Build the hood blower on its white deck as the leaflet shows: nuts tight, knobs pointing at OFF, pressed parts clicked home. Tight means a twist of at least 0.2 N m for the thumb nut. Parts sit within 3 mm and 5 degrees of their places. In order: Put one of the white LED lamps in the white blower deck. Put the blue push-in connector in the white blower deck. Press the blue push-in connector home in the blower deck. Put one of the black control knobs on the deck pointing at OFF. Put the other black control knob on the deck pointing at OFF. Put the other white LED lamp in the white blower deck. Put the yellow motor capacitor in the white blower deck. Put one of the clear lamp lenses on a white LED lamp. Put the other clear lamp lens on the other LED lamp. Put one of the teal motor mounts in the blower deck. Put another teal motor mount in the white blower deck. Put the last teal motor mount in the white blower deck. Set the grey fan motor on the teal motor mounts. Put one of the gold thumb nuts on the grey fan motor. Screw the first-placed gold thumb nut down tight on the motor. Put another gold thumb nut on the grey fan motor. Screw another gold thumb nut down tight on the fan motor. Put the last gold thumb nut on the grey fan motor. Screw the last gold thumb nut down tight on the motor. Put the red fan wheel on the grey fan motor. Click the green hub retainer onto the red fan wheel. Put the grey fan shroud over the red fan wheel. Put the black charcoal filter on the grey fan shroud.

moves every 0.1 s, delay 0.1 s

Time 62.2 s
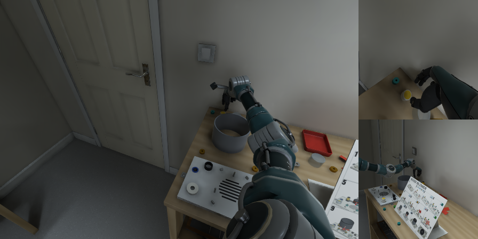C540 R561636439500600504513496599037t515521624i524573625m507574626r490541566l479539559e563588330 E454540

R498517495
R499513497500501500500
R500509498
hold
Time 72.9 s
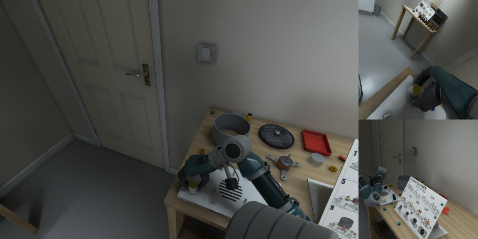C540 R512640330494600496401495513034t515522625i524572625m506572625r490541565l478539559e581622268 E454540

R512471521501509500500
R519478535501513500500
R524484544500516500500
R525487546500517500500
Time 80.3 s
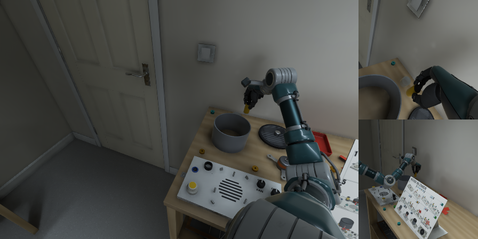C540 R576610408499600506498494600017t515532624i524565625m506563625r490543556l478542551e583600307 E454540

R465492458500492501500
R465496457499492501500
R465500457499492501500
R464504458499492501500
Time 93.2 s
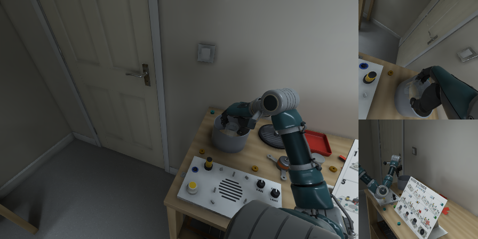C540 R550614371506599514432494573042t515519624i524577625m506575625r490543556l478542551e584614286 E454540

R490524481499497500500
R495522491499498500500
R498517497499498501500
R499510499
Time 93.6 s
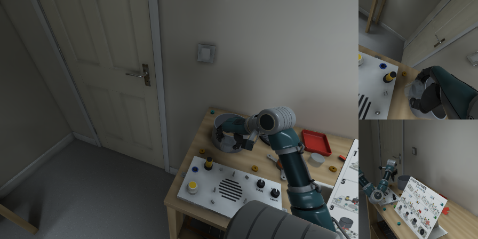C540 R546622362505599514428494569042t515519624i524577625m506575625r490543556l478542551e582620276 E454540

hold
hold
hold
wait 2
R499500501
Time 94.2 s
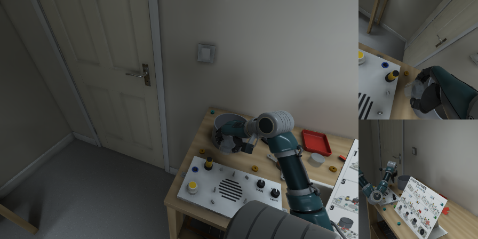C540 R546625362504599513427494568042t515519624i524577625m506575625r490543556l478542551e581620274 E454540

hold
hold
hold
B500501497
B500505488
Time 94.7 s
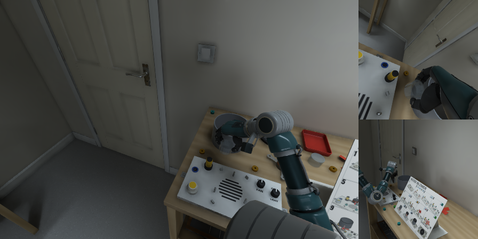C540 R546625362504599513427494568042t515519624i524577625m506575625r490543556l478542551e581620275 E454540

B500512472
B501520455
B502526442
R499499498 B502530434
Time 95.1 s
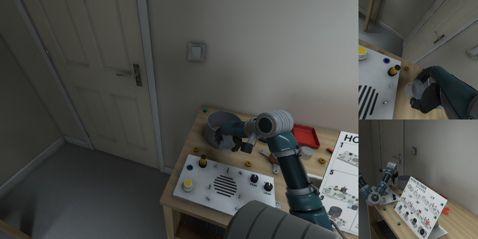C540 R546625362504599513427494568042t515519624i524577625m506575625r490543556l478542551e581620271 E454540

B502531430
B502530431
B502528436
B502524445
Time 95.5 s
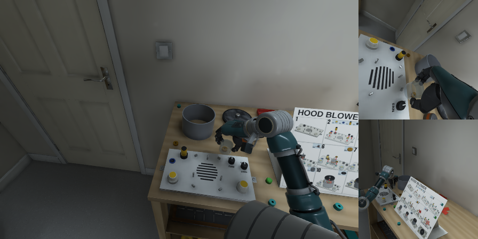C540 R546625362504599513427494568042t515519624i524577625m506575625r490543556l478542551e581620275 E454540

B501518457
R499500500500500499500 B501511473
hold
hold
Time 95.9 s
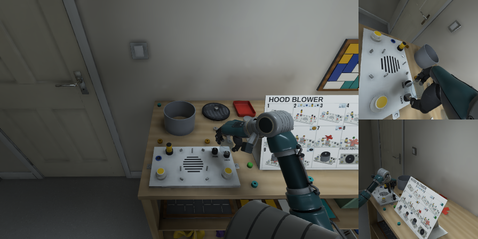C540 R546625363504599513427494569042t515519624i524577625m506575625r490543556l478542551e581620275 E454540

R499501498 B500500500
R498505484
R498509470
R498510465
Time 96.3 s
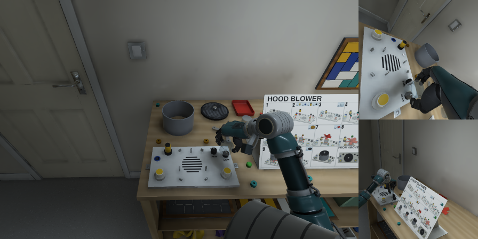C540 R546626360505599513427495568042t515519624i524577625m506575625r490543556l478542551e581621271 E454540

R499511469
R499509476
R499506483
R499503491500500500500
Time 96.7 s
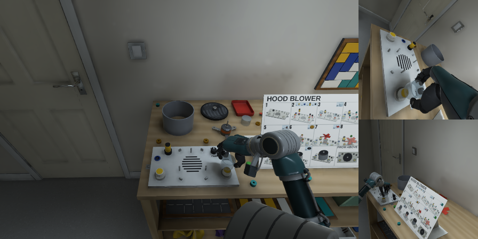C540 R546631348505599513427494569042t515519624i524577625m506575625r490543556l478542551e579624258 E454540

hold
hold
hold
hold
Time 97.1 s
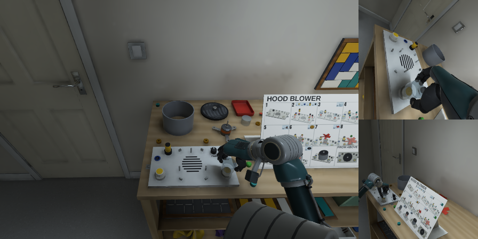C540 R546631345505599514427494569042t515519624i524577625m506575625r490543556l478542551e578624255 E454540

R498500499
R499501499
R499503500500500501500
R499504500
R499504500
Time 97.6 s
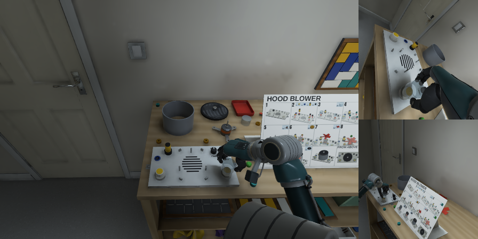C540 R546632345504599513427494569042t515519624i524577625m506575625r490543556l478542551e578624255 E454540

R500504499
R500505499
R499505500
R499505500
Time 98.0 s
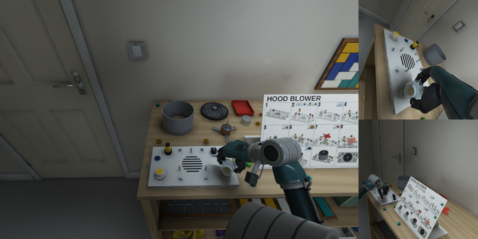C540 R546634345504599513428494569042t515519624i524577625m506575625r490543556l478542551e577625254 E454540

R499505500
R499505499
R498504499
R499504499
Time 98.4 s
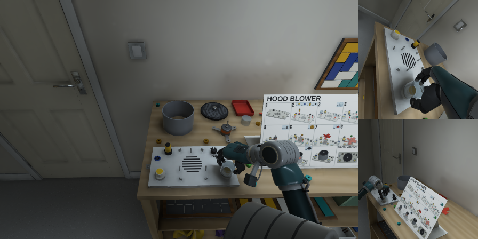C540 R546636345504599513428494569042t515519624i524577625m506575625r490543556l478542551e577625253 E454540

R499505500
R499505500
R499505499
R499505499
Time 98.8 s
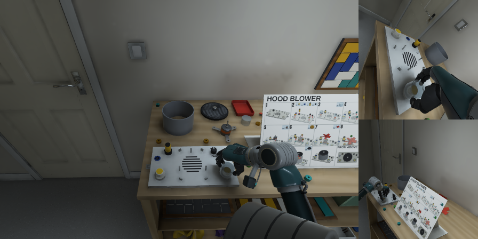C540 R546638345504599513428494569042t515519624i524577625m506575625r490543556l478542551e576625252 E454540

R499499500t503519496
R500499500
hold
hold
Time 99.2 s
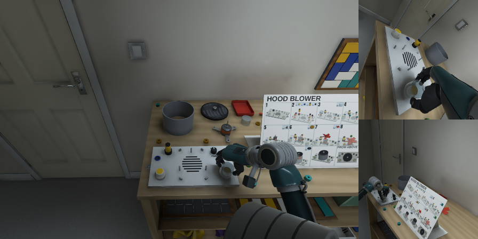C540 R546639346504599513427494569042t515519624i524577625m506575625r490543556l478542551e576625252 E454540

hold
hold
hold
R499502499
R499505499
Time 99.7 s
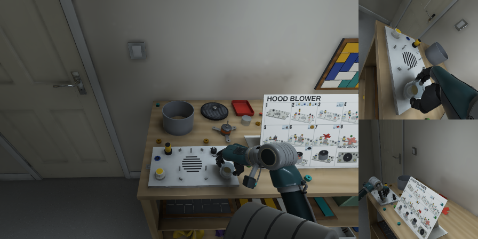C540 R546639346504599513428494569042t515519624i524577625m506575625r490543556l478542551e576625252 E454540

R499506499
R500508499500500501500
R500510500
R500511500
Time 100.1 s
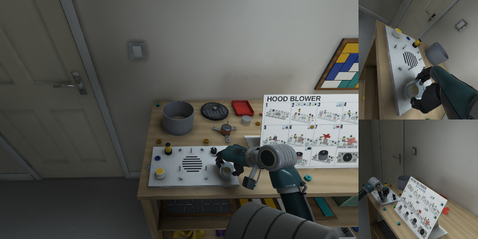C540 R546640346503599514428493569042t513520624i524578625m506576625r490543556l478542551e576626252 E454540

R500511499
R500499499500500500500t505517497i498485498
hold
hold
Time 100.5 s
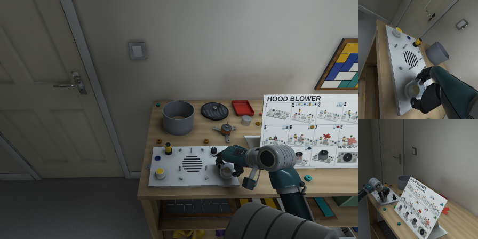C540 R546640346504599514427493568042t515519624i524578625m506575625r490543556l478542551e576626251 E454540

Rt503520496i498487498
hold
hold
R500491499
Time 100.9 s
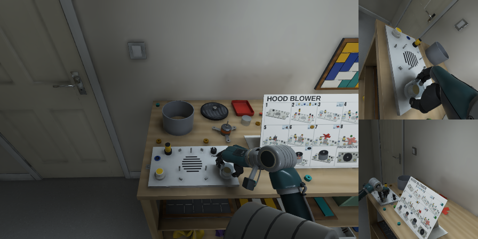C540 R546640346503599514428493569042t516519624i524577626m506574624r490543556l478542551e575626251 E454540

R500483499
R499481499t501520496m500494499
R499484499
R499490499
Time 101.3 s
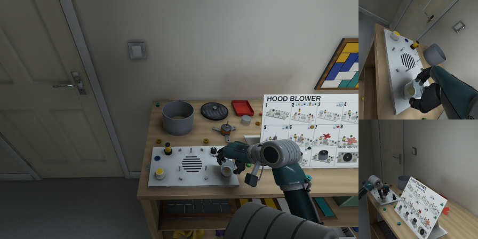C540 R546634345503599514427493568042t516519624i524577626m506574625r490543556l478542551e577624253 E454540

hold
hold
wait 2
Rt500520496
R498500500
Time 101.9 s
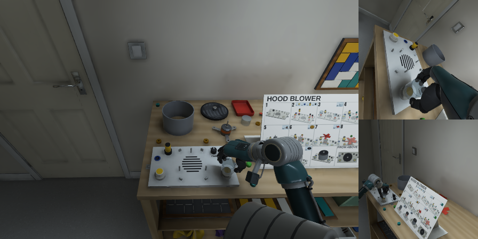C540 R546633345503599514428493568042t516519624i524577626m506574625r490543556l478542551e578624254 E454540

hold
R499500500
hold
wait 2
R499500498501500500500
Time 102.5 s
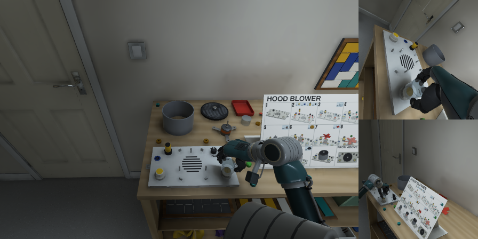C540 R546633346503599514428493568042t514519624i524577626m506575625r490543556l478542551e578624254 E454540

R500501497502500501500
R500502498
R499504499
R499505500
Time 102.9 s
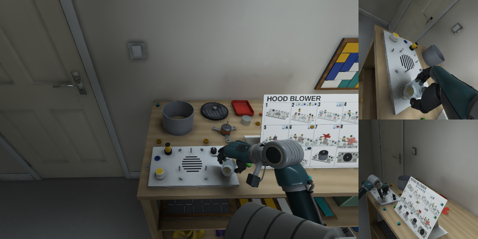C540 R546633345502599516428491568042t514519624i524577626m506575625r490543556l478542551e577624252 E454540

R499505500
R499505500
R499505499
R499505499
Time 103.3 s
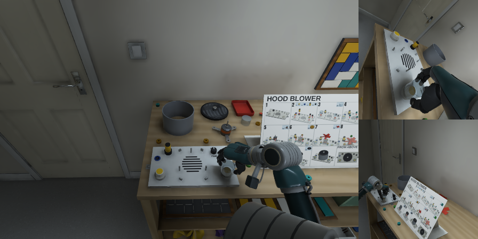C540 R546636345502599515428491568042t514519624i524577626m506575625r490543556l478542551e577625251 E454540

R499505500
R499505500
R499505500
R499505499
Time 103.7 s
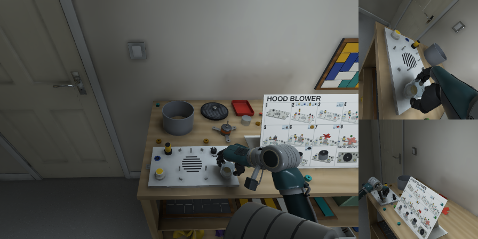C540 R546638345502599516428491568042t514519624i524577626m506575625r490543556l478542551e576625250 E454540

R499505499
R499505499
R499500500
R499499500
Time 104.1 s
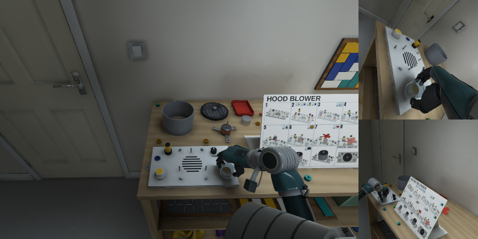C540 R546640345502599516428490568042t514519624i524577625m506574625r490543556l478542551e575626249 E454540

hold
hold
hold
hold
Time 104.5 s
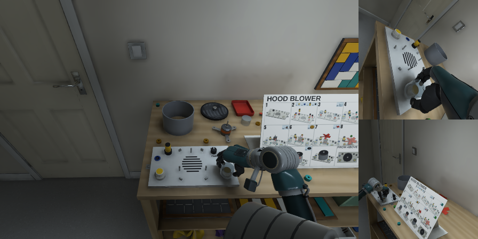C540 R546639345502599516428491568042t514519624i524577625m506574625r490543556l478542551e575625249 E454540

hold
R499501499
R499503499
R499505499
R499506500t503520496
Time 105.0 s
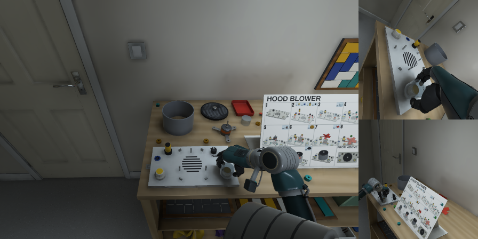C540 R546640345502599516428490568042t514519624i524577625m506574625r490543556l478542551e575625249 E454540

R499507500
R499507500
R499506500500500499500
R500506500
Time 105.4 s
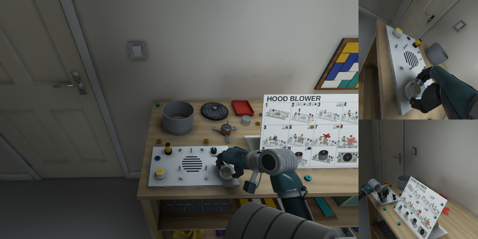C540 R546642345502599516428490568041t515519624i524577625m506573624r490543556l478542551e575626249 E454540

hold
R499502499
hold
hold
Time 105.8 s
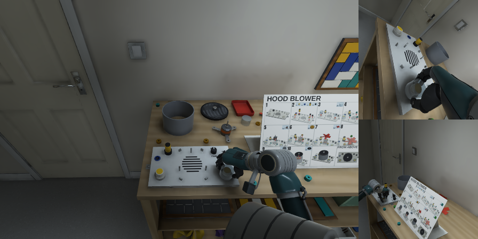C540 R546643345503599516428491568041t514519624i524577625m505574625r490543556l478542551e574626248 E454540

R498503499
R498505499t505528492i498482496m501489496
R499506498t506532490i498480495m500487495
R499508498m500486495
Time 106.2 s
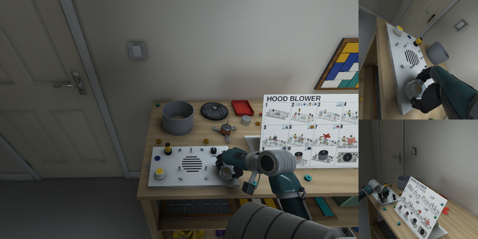C540 R546643345503599516428491568040t513520624i524577625m506574625r490543556l478542551e574626248 E454540

R499510499
R498511499i497479496
Rt505532490i498481497
hold
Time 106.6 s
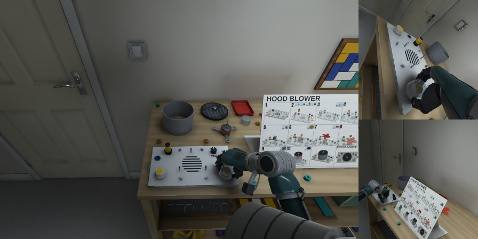C540 R546644346503599517428490568040t512521623i524577625m505574625r490543556l478542551e574626248 E454540

hold
R499504499
R499500499500500499500t505524494i498486498m501489497
R499500499t501508499i499495500m500496499
Rt499500500i500501500m500501500
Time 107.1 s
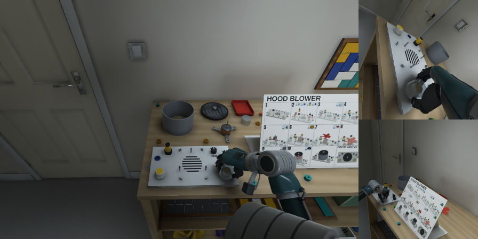C540 R546644345503599517428491568040t512521624i525578625m505575625r490543556l478542551e574626248 E454540

Rt499499500i500501500
Rt500499500i500501500m500501500
Rt500498500i500502500m500502500
Rt501493500i500505500m500505500r500499502l500499501
Rt502493500i499505500m501506500r500497503
Rt503495500i499502500m501504500r500498506l501498505
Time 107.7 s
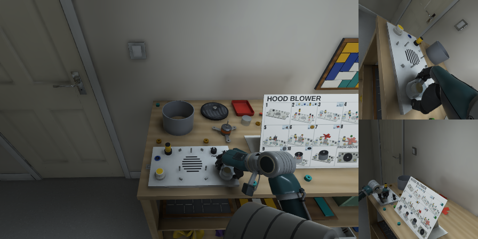C540 R546644345503599517428491568048t512517624i525582625m505579625r490542556l478542551e574626247 E454540

Ri499498500m501501500r500499504l501499503
Ri500497500r500500503l501499506
Rt501500501r500500502
Rr500500502l500499504
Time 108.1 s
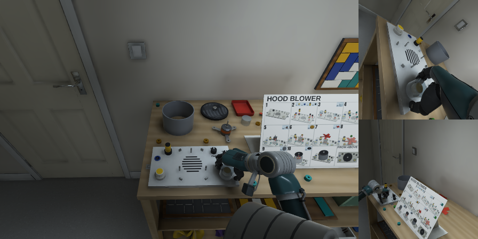C540 R546644345503599517428491568056t514512624i524583625m506582625r490540561l478540555e574626247 E454540

Rr500500502l500500502
Rr500500502l500500501
R499497500r500500502
R499483500500502500500r500500502
R499470504500504500500t500499500i500501500m500501500
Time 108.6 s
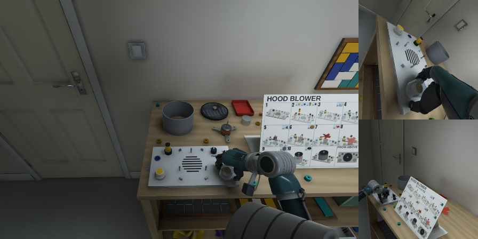C540 R546644345503599517428491568055t515512625i524582625m506582625r490540565l478539559e574626247 E454540

R498468517499509500500
R498475531499515501500
R498483539499519501500i500501500e495505546
R498487540499519501500e491504545
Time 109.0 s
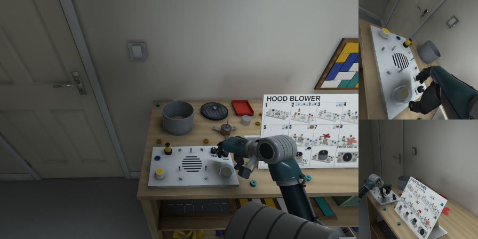C540 R546632352505599515437491577056t515511625i524582625m506583625r490540566l478539559e577625259 E454540

R498489538499519500500
R498491537500519500500
R499491536500519501500
R499491535500518501500
